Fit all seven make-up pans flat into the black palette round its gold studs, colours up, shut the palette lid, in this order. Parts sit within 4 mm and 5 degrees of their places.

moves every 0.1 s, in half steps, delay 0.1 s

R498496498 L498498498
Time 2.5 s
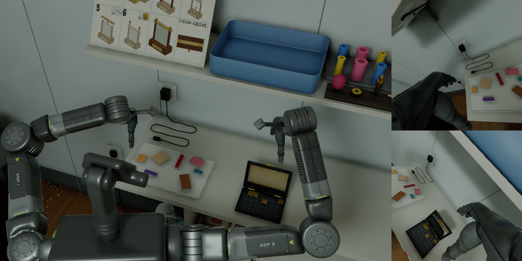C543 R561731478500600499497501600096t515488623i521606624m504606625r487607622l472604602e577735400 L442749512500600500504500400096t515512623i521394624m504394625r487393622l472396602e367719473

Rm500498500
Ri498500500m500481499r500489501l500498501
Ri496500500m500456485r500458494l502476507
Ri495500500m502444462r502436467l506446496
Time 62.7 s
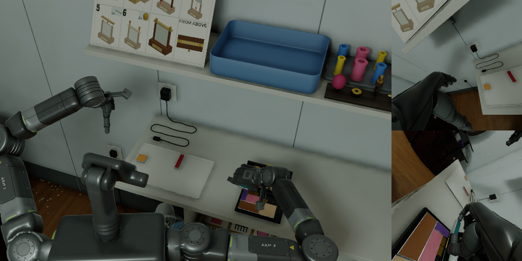C543 R544801493509591540408493538020t517522607i517570608m506545563r490542556l478542551e578753393 L425731511500600500504500400096t515512623i521394624m504394625r487393622l472396602e355714466

R571524484
R540524492500496500500
R516516497500498500500
R504506498
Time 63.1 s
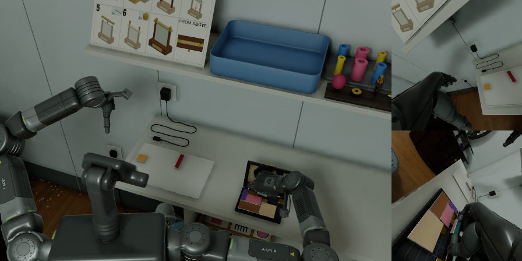C543 R559806489507591540407491535020t517522607i517570608m506545563r490542556l478542551e577754389 L425731511500600500504500400096t515512623i521394624m504394625r487393622l472396602e355714466

hold
hold
hold
hold
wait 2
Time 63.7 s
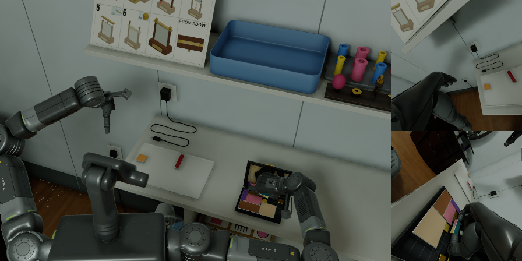C543 R560807489506591540407491535020t517522607i517570608m506545563r490542556l478542551e577754389 L425731511500600500504500400096t515512623i521394624m504394625r487393622l472396602e355714466

R498500500
R498504500500498498500
R500510500
R500512498
R498510498
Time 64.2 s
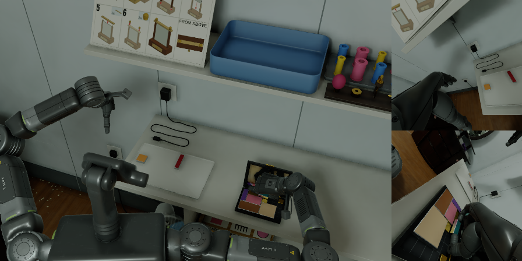C543 R560808490507591540406492534020t517522607i517570608m506545563r490542556l478542551e577754390 L425731511500600500504500400096t515512623i521394624m504394625r487393622l472396602e355714466

R498506498
hold
hold
hold
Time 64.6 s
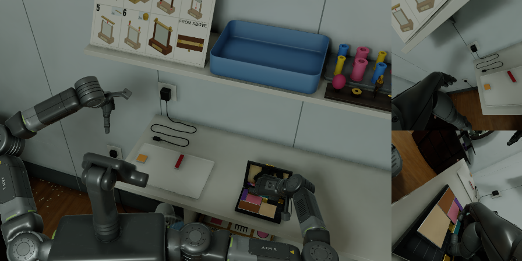C543 R560810490507591540406492534020t517522607i517570608m506545563r490542556l478542551e577754390 L425731511500600500504500400096t515512623i521394624m504394625r487393622l472396602e355714466

Rt500505498i501495498
Rt500502500i500498500
Rt500499500i500501500
Rt500498500
Rt500497500i500502500
Ri500502500
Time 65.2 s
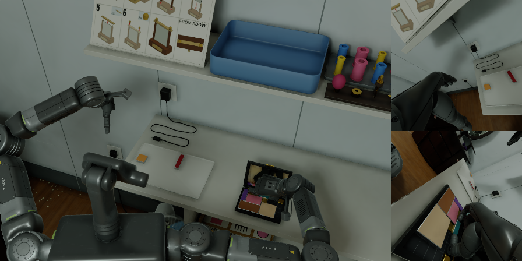C543 R560810490507591540406492534022t517521607i517571608m506545563r490542556l478542551e577754390 L425731511500600500504500400096t515512623i521394624m504394625r487393622l472396602e355714466

Rt500499500m500499502r500499502l500499501
Rm500499506r500499504l500499503
Rt499501500i499501500m500498507l501498506
Rm500499507r500499506
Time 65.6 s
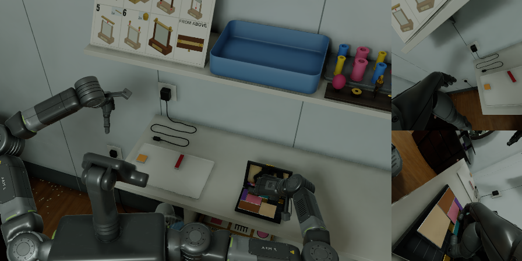C543 R560810490507591540406492534024t517519607i517573608m506543567r490541558l478540552e577754390 L425731511500600500504500400096t515512623i521394624m504394625r487393622l472396602e355714466

Rm500500505r500499505l500499503
Rm500501504r500499505l500500502
R498490500r500500502l500500502
R496476500r500500502
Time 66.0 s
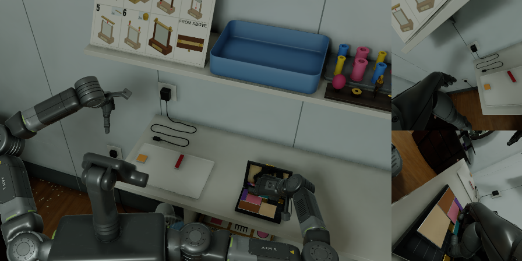C543 R560810490507591540406492534023t516520607i516574608m506543573r490540565l478539557e577754390 L425731511500600500504500400096t515512623i521394624m504394625r487393622l472396602e355714466

R484464501498500500500t500499500i500501500l501500502
R462462506
R431468514496500500500
R403476521
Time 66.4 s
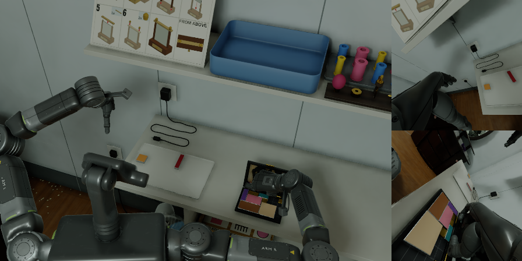C543 R556804490507592539406492534025t516519607i516574608m506544574r490540566l479539559e577753390 L425731511500600500504500400096t515512623i521394624m504394625r487393622l472396602e355714466

R384482528496500500500
R378486532494500500500
R376488536
R378492538496500500500
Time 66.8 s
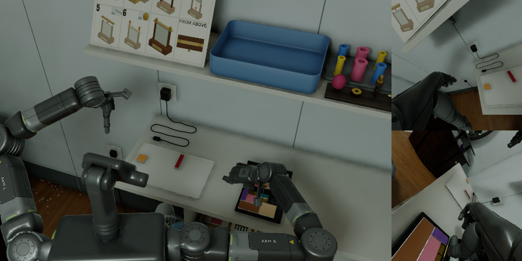C543 R534801496507593536406494534025t516519607i516574608m506544574r490540566l479539559e578752399 L425731511500600500504500400096t515512623i521394624m504394625r487393622l472396602e355714466

R378492540496500500500
R378494542494500500500
R380494544496500500500e476492617
R382496544496500500500e466488618
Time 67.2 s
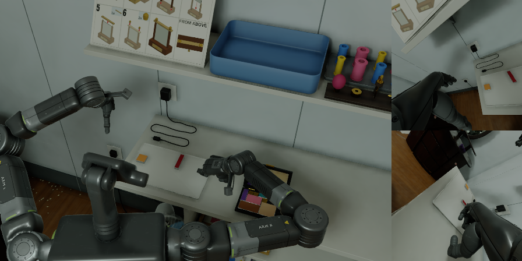C543 R511801504508594533406496534025t516519607i516574608m506544574r490540566l479539559e577751418 L425731511500600500504500400096t515512623i521394624m504394625r487393622l472396602e355714466

R381496546496500500500e458486618
R381498546496500500500e446490619
R381498548496500500500e436490617
R381500550496500500500e426492612
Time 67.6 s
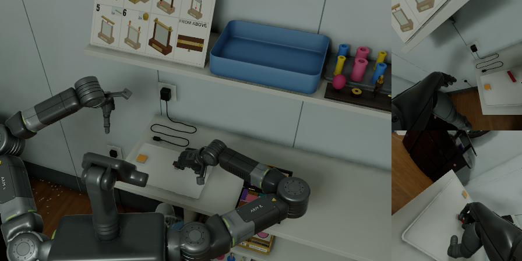C543 R489801513508595530406497534025t516519607i516574608m506544574r490540566l479539559e569749441 L425731511500600500504500400096t515512623i521394624m504394625r487393622l472396602e355714466

R381500552496500500500e416494606
R381502552496500500500e409496599
R385504554496500500500e403500589
R389510556496500500500e398504581
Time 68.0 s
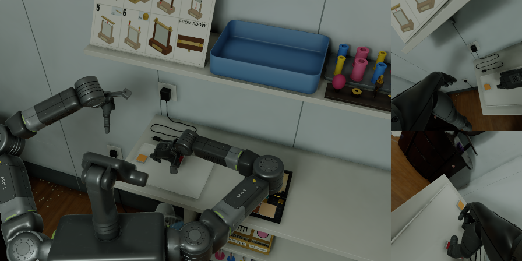C543 R466802524508596526406499534025t516519607i516574608m506544574r490540566l479539559e553747462 L425731511500600500504500400096t515512623i521394624m504394625r487393622l472396602e355714466

R395512559e396508571
R403518555498500500500e401512559
R421522546498500500500e416516544
R448524529
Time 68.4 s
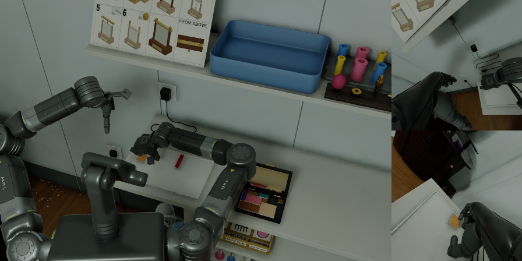C543 R446805535509597523406500534025t516519607i516574608m506544574r490540566l479539559e534748476 L424731511500600500504500400096t515512623i521394624m504394625r487393622l472396602e355714466

R475518515500500502500
hold
R498500500
hold
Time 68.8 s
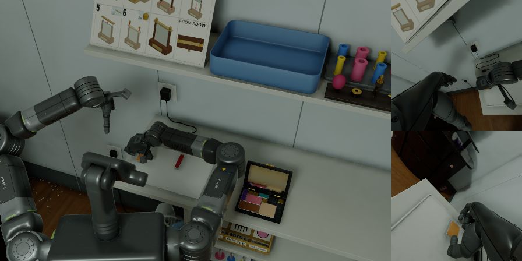C543 R441808538508597523406500534025t516519607i516574608m506544574r490540566l479539559e526751480 L424731511500600500504500400096t515512623i521394624m504394625r487393622l472396602e355714466

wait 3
R502498498
hold
R502498498
hold
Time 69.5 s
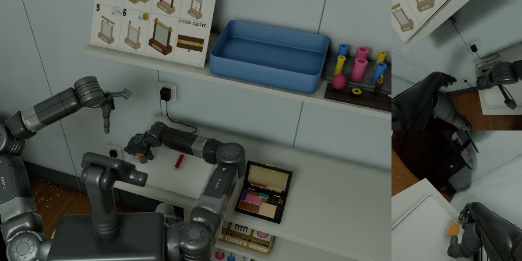C543 R442808538508597523406500534025t516519607i516574608m506544574r490540566l479539559e526751480 L424731511500600500504500400096t515512623i521394624m504394625r487393622l472396602e355714466

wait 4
R502502494
R504508492500502500500
R504512494
R502510496
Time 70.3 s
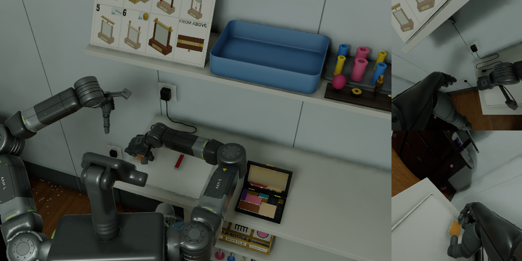C543 R442810537508597523406500534025t516519607i516574608m506544574r490540566l479539559e527751480 L424731511500600500504500400096t515512623i521394624m504394625r487393622l472396602e355714466

R500508498
hold
hold
hold
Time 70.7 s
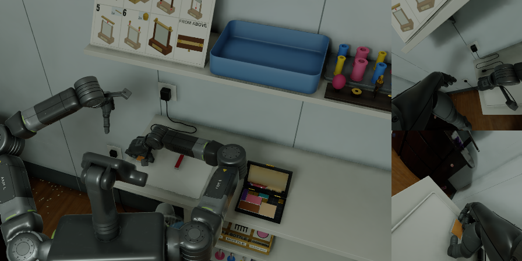C543 R442811537508597523406500535025t516519607i516574608m506544574r490540566l479539559e527752479 L424731511500600500504500400096t515512623i521394624m504394625r487393622l472396602e355714466

Rt501504500i501495500
hold
Ri501495500
Rt500499500i500499500
Rt500500499i500498499
Rt500503498i501495498m500500497r500500497l500500498
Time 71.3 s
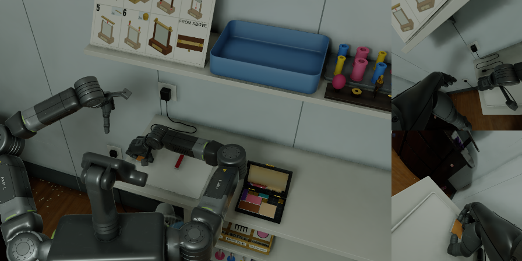C543 R442811537508597523406500535021t517521607i517570608m506544574r490540566l479539559e527752479 L424731511500600500504500400096t515512623i521394624m504394625r487393622l472396602e355714466

Rt500505498i501494498
Rm500500497r500500497l501500497
Rt500506498i501493498m500500497r500500497l501501497
Rm500500497r500500497
Rt500506498m500500497r500500497l500500498
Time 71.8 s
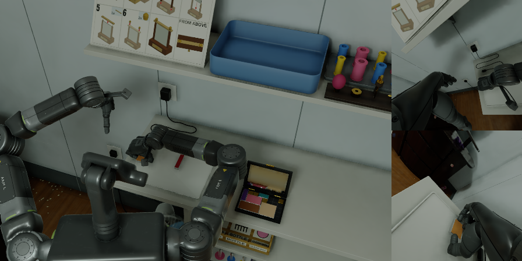C543 R442811537508597523406500535020t517522607i517570608m506544570r490540563l479539556e527752479 L424731511500600500504500400096t515512623i521394624m504394625r487393622l472396602e355714466

Rm500500497r500500497l500500498
hold
Rm500500497r500501497l500501498
R500486498
R502472496m500500497l500501498
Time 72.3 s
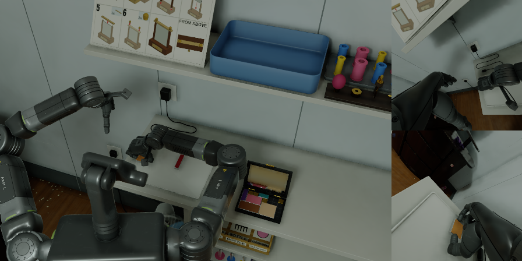C543 R442811537508597523406500535020t517522607i517570608m506544565r490541558l479540553e527752479 L424731511500600500504500400096t515512623i521394624m504394625r487393622l472396602e355714466

R519462485
R542464472m500501498r499501499l500501499
R570470456e572482464
R591476445500500502500e589484449
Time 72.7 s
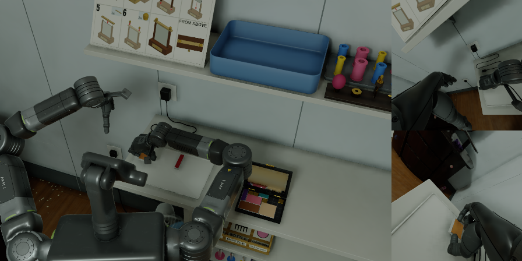C543 R447805534508597523406500535020t517522607i517570608m506544563r490541557l478542551e531750478 L424731511500600500504500400096t515512623i521394624m504394625r487393622l472396602e355714466

R603480437r500502499
R607484438
R609486440
R611490442
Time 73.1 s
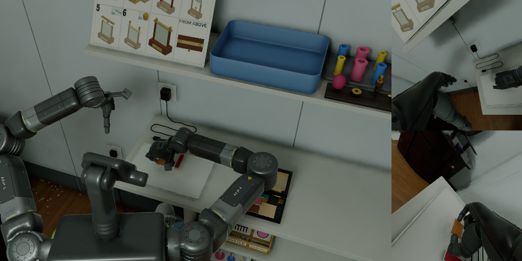C543 R467802523507597523406499535020t517522607i517570608m506545562r490543556l478542551e549748466 L425731511500600500504500400096t515512623i521394624m504394625r487393622l472396602e355714466

R613494444500500502500
R613494444e576504396
R613494446e566502393
R611496448e554504395
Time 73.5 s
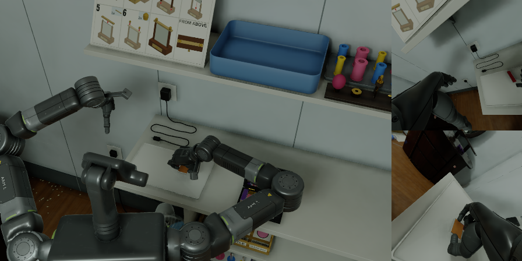C543 R488801512506597524406497535020t517522607i517570608m506545562r490543556l478542551e566749447 L425731511500600500504500400096t515512623i521394624m504394625r487393622l472396602e355714466

R611498450498500500500
R613498450498500502500
R615498450
R615498452
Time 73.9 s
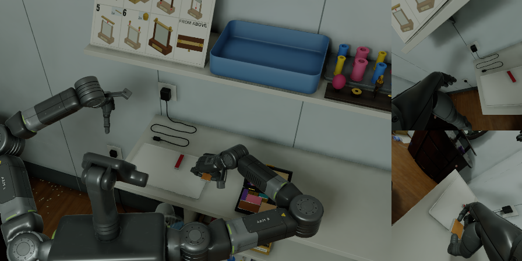C543 R510800502505597523406496535020t517522607i517570608m506545562r490543556l478542551e575750426 L425731511500600500504500400096t515512623i521394624m504394625r487393622l472396602e355714466

R615500454500500500500
R615500454500500502500
R616500456
R616502458
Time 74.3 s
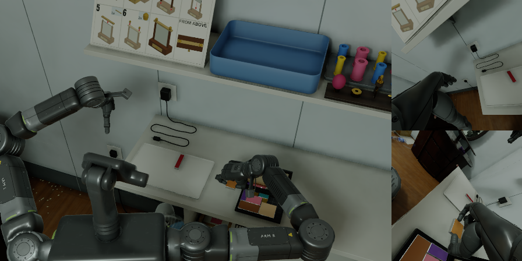C543 R532801494504597523406495535020t517522607i517570608m506545562r490543556l478542551e578751406 L425731511500600500504500400096t515512623i521394624m504394625r487393622l472396602e355714466

R616504460e499512444
R616506464500500500500e496514458
R608510468500500502500e496506468
R598516471e499500484
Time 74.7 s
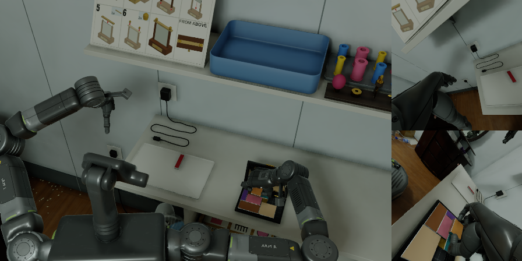C543 R555802486503597524406494535020t517522607i517570608m506545562r490543556l478542551e578753394 L425731511500600500504500400096t515512623i521394624m504394625r487393622l472396602e355714466

R569518480
R541518488
R516512493
hold
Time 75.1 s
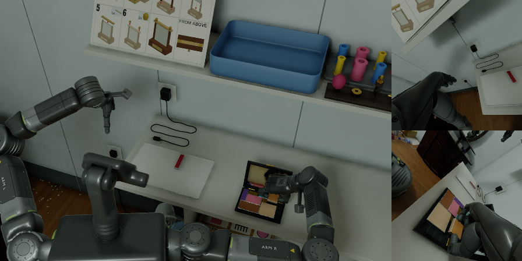C543 R567806483502597523406494535020t517522607i517570608m506545562r490543556l478542551e578753392 L425731511500600500504500400096t515512623i521394624m504394625r487393622l472396602e355714466

hold
hold
R498498500
hold
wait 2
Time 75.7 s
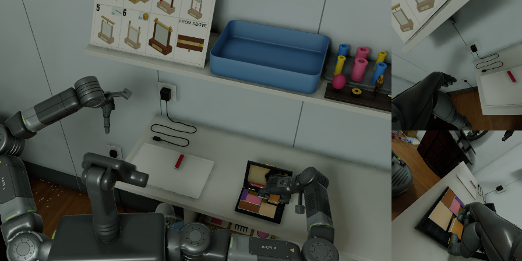C543 R568806483503597523407494535020t517522607i517570608m506545562r490543556l478542551e578753392 L425731511500600500504500400096t515512623i521394624m504394625r487393622l472396602e355714466

R498496498
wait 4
R496496498
hold
hold
hold
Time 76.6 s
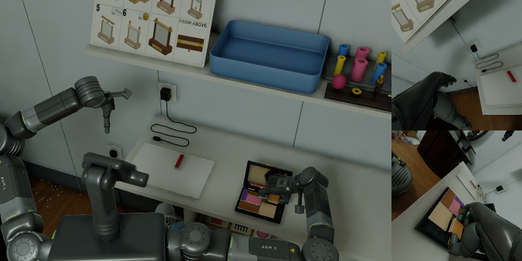C543 R568806483503597523407494535020t517522607i517570608m506545562r490543556l478542551e578753392 L425731511500600500504500400096t515512623i521394624m504394625r487393622l472396602e355714466

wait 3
R498502498502500500500
R500508498502500502500
R500510498
R498508500
hold
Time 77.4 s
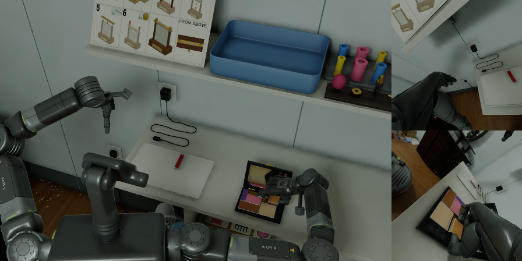C543 R568808483502597524407493535020t517522607i517570608m506545562r490543556l478542551e578753392 L425731511500600500504500400096t515512623i521394624m504394625r487393622l472396602e355714466

R494500498
R496502498
R498506498
hold
